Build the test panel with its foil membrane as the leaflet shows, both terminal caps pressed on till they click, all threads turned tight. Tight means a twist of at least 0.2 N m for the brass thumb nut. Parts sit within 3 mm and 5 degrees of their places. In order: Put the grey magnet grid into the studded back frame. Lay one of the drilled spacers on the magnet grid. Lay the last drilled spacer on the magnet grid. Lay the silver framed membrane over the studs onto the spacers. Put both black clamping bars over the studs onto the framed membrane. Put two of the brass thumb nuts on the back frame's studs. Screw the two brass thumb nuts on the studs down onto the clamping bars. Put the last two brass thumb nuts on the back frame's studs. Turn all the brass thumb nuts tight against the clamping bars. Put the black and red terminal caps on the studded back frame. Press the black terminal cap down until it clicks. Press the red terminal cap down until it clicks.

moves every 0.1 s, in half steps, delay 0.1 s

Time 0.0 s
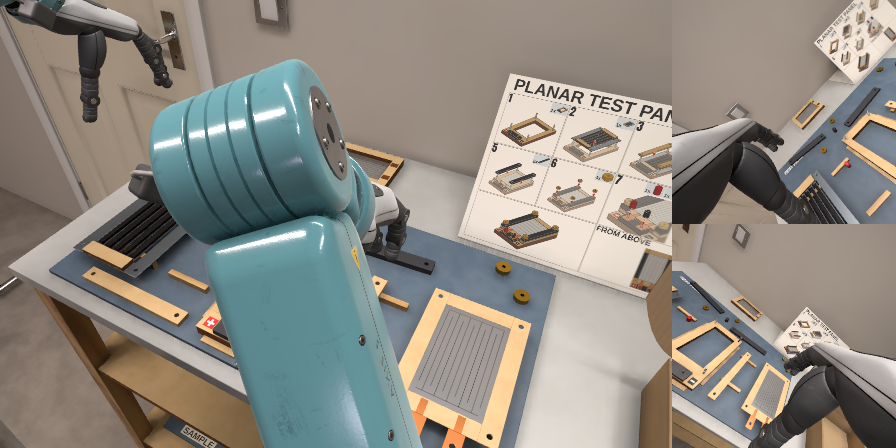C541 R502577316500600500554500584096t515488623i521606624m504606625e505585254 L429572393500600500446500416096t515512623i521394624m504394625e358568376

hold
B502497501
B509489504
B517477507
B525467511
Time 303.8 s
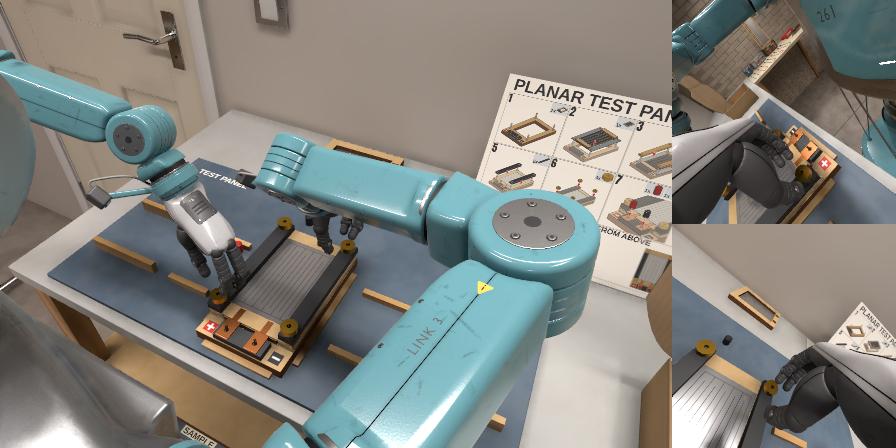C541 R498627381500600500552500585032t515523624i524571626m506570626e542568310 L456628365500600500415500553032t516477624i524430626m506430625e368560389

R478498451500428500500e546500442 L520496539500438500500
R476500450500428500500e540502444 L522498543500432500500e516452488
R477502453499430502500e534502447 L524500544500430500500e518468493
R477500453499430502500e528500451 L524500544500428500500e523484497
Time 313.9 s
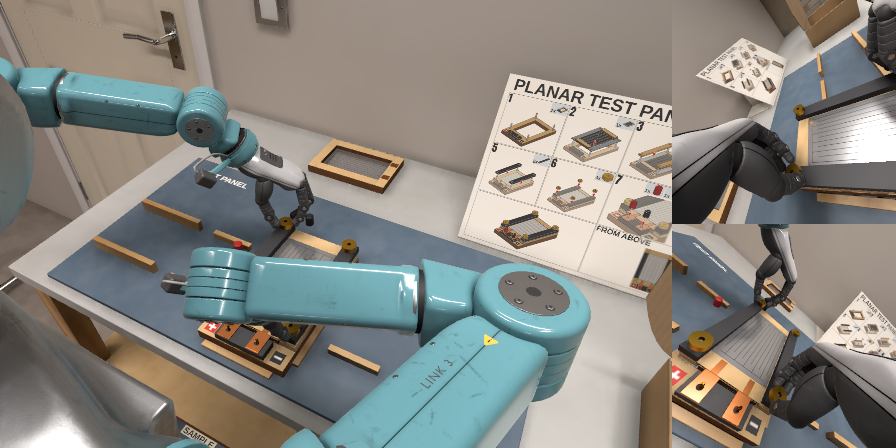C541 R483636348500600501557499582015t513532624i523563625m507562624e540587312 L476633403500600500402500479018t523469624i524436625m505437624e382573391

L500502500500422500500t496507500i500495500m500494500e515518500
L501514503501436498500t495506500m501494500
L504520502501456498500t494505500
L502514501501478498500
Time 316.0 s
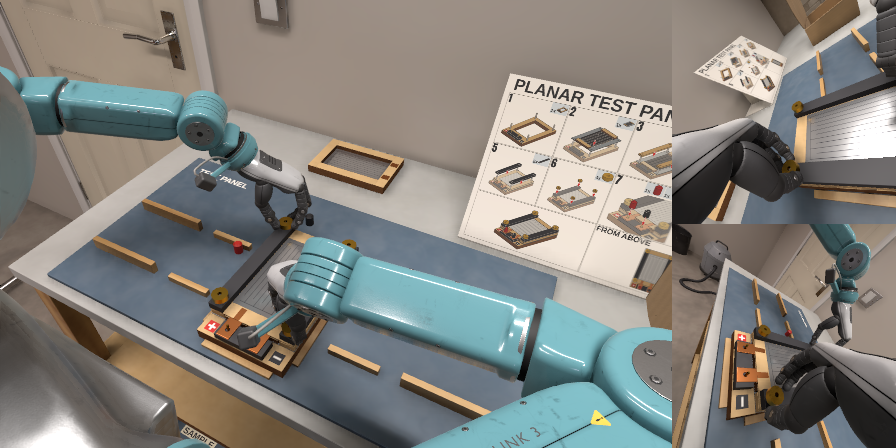C541 R484636348500600500461500592032t515523624i523570625m507570625e556579288 L475636404501600500401501489013t521467624i525436625m504441624e381577391

hold
Lt493471487m501511495
Rt501503501i500497501m500496500 Lt496481493i498511497m501507497
Rt501508501i500491501m500490500 Lt499495498i499503499m500502499
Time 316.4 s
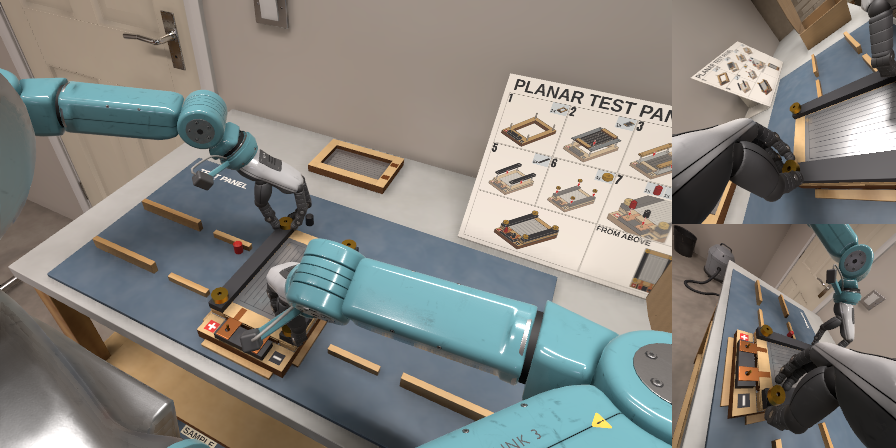C541 R483636348500600500461500592032t515523624i524570625m507571625e556579288 L475636404501600500401501490013t521467624i525436625m505441624e381577391

R499502497t500504500i500496500m500497500 L502494495499492502500t500501500i500499500m499500500
R499502497500502500500t501513497i499493498m499493498 L502484495499466502500t500501500i500499500m500499500
R499500497500508500500t502523492i498488496m499489495 L501476494500444500500t500501500i500498500m500498500
R499500497500522500500t502524491i498487496m499488495 L500482496502432501500t500501500i500497500m500498499
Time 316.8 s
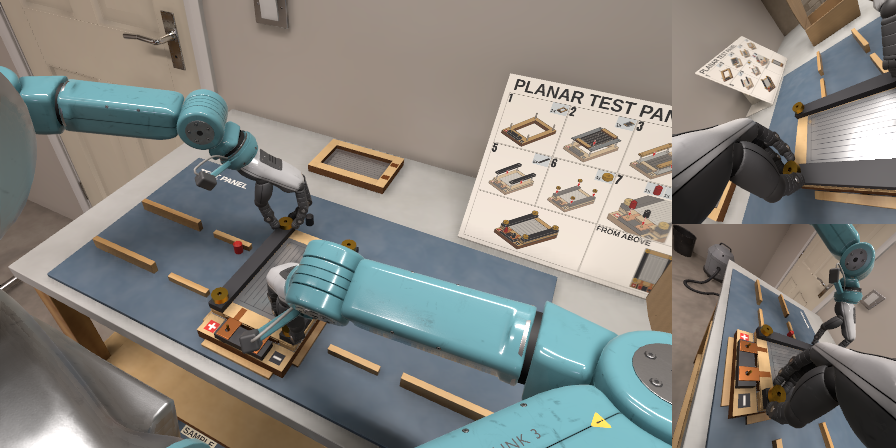C541 R483636348500600500462500592018t515531624i524565625m506563625e556579288 L476634403500600500403500475018t522469624i525435625m504439625e381573391

R498500499500536500500i498487496 L500500500500432500500t498507500i500494500m500493500e521482498
R498498499500550500500t504524491i498485495m499488495e484506537 L501514503500444500500t496507500i499496500m501492500
R498498499500560500500t506526490m499487495 L500522500500460500500t495505500i499498500m502494501
R500498500500566500500t507524491 L498516499500478500500
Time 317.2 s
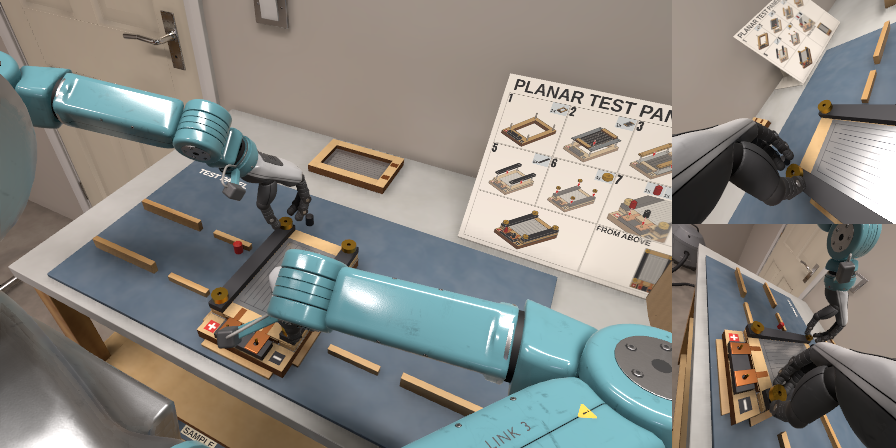C541 R483636348500600500489500599015t511533623i525563625m506562625e553581295 L476634403500600500423500436030t519475624i524430625m505432625e385572391

R500498500500560500500t510528489i496486495m500485494 Lt497501500
R498498499500536500500t511530487i496484494m500485493
Rt512529487m500489494 Lm500499500
Rt513527488i496484494m500490495
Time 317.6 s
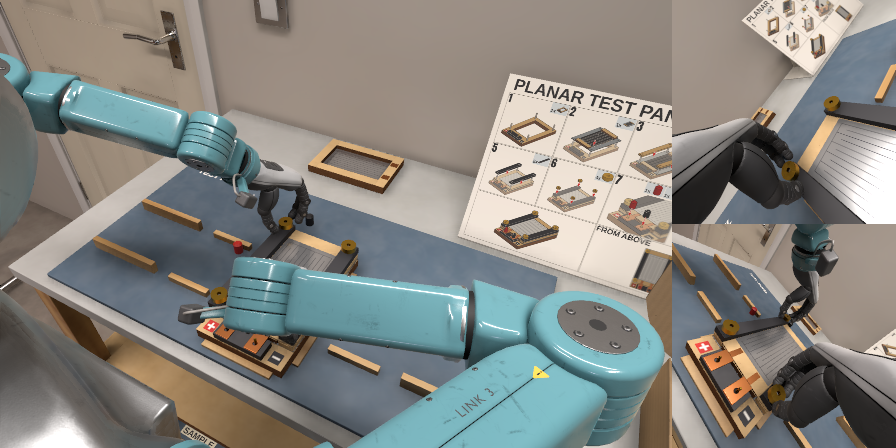C541 R483636348500600500522500597012t509534623i525563625m505559624e548584302 L476636403500600500427500432031t516476624i524430625m506430625e386572391

Rt513525489i496485494m501491495
Rt514523491i496487495m501492496
Rt514522491
Rt509515495i498491497m500494497 L500500500t500497500i500504500m500504500
R497498501500498500500t502504499i500497499m500498499 Lt500492500i500509500m500509500
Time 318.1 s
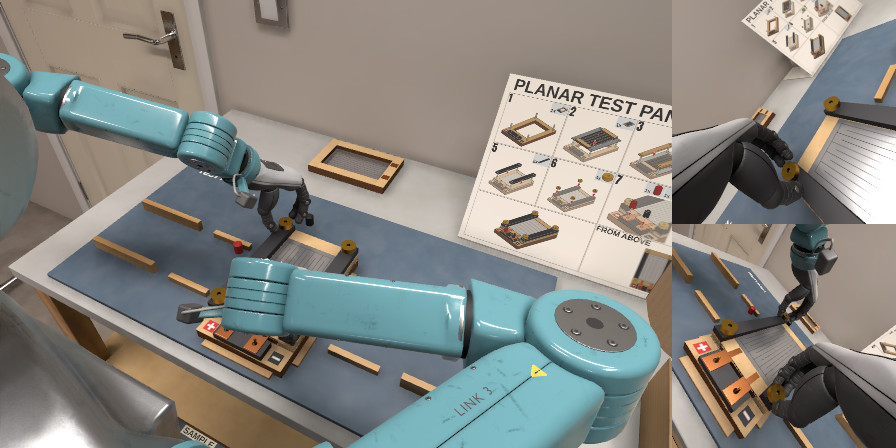C541 R483636347500600500522500598013t510534623i525564625m506560624e548584302 L476636403500600500427500432031t515476624i524431625m506430625e386572391

R496494500500490500500t499500500i501500500m499500500 L502500501500502500500t500499500i500501500m500501500
R496484500498466499500t500499500i500501500m500501500 Lt500490498i499504499m500504498
R497476501498444499500t500499500i499502500m500502500e529468454 L499500502500508500500t502480494i498508497m500508496
R498482499500436500500t500498500i499502500m500502500e532470444 L500500500500522500500t503470489i498514496m499514495
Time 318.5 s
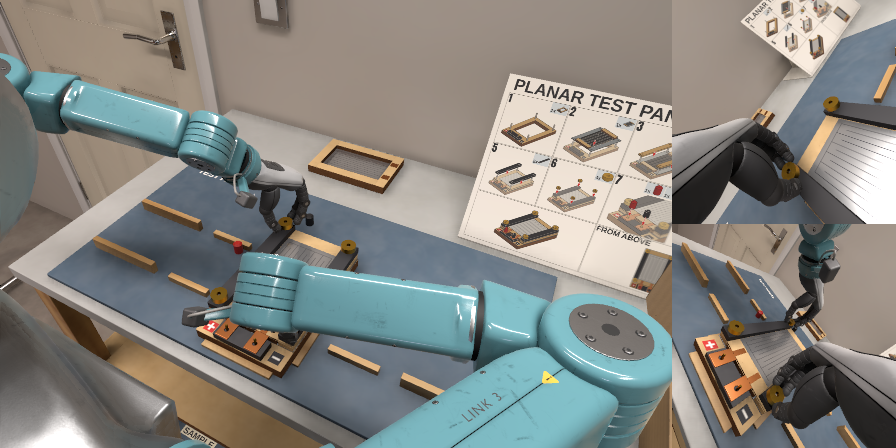C541 R483634348500600499506501600017t509532623i525565625m506562625e550583300 L476636403500600500426500433021t515471624i524436625m506436624e386572391

R500498500502440501500t502492500i500507500m500507500e525484450 L499498502500538500500i498512496
R502516501502448501500t504492501i500505500 L502500501500556500500t503473489i498514496
R502522501500462500500t505494501i499503500m501505500 L502500501500568500500
R502514501499480502500 L502500501500574500500t500480493i499512496m501506498
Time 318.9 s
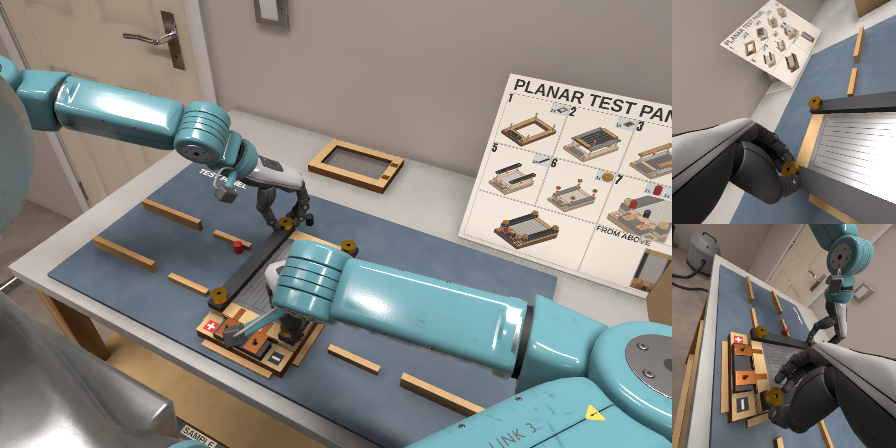C541 R483635348500600500464500593030t512524624i525571625m506569625e555579289 L476636403499600500406499465015t518468623i523436625m505440623e382573391

R502506501t502499500 L502500501501566498500t498478492i499514495
L503498499501540498500t496476491i498515495m501507497
Rt501500500m500501500 Lt495474489i498516494
Lt494474489m500506497
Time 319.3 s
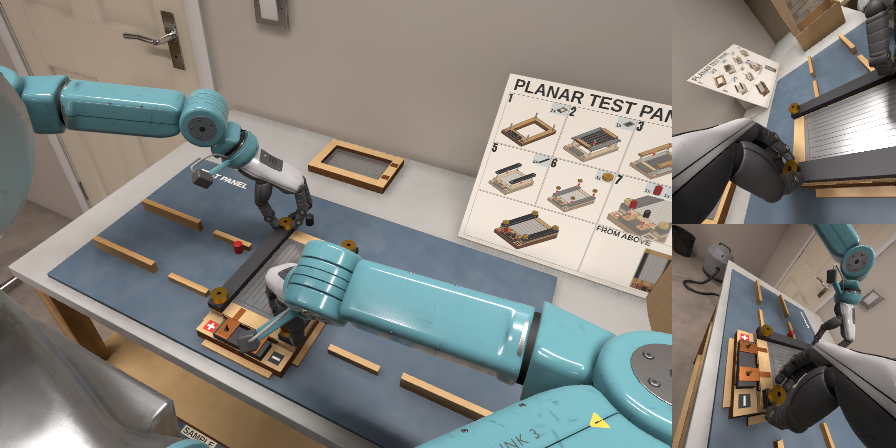C541 R483636348500600500461500592032t514524624i524571625m507570625e556580288 L476636404500600501400500494014t522467623i524436625m505441623e382576391

Lt493474489
hold
R500500500500498500500
R500498500500496500500 Lt492474489m501506497
R500490500500478500500
R502480501499452497500
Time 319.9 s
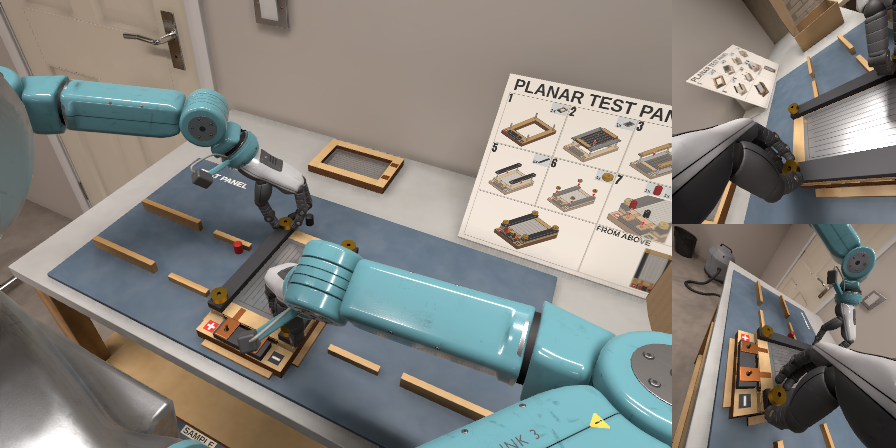C541 R483636348500600500459500591032t515524624i524571625m507570625e556579288 L476636404500600500400500494014t521467623i524436625m505441623e382576391

R502480501500432500500e501460494 Lt491474489
R502486501500424500500
R502490501500418500500 Lt490474489
R500496500500412500500
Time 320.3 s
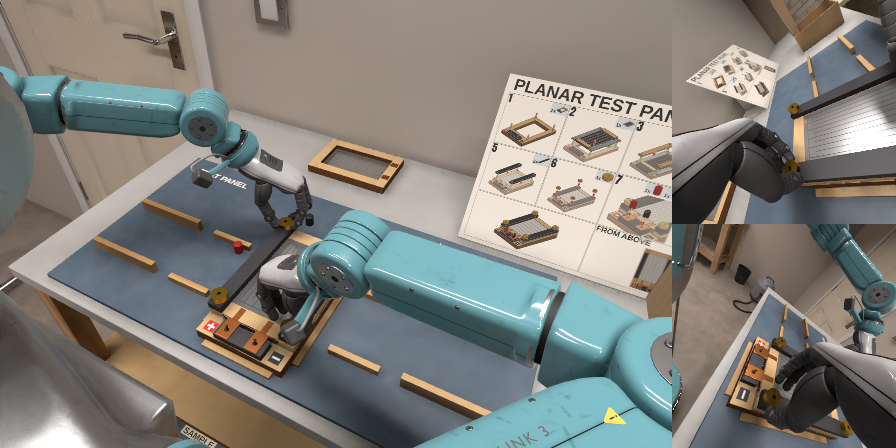C541 R483632348501600499421501561032t515524624i524571625m507570625e556573288 L476636404500600501400500494014t521467623i524436625m505441623e382576391

R497498501501408503500
R498500499499406502500 Lt490474489
R498502499500404500500
R500506500500404500500e458514569
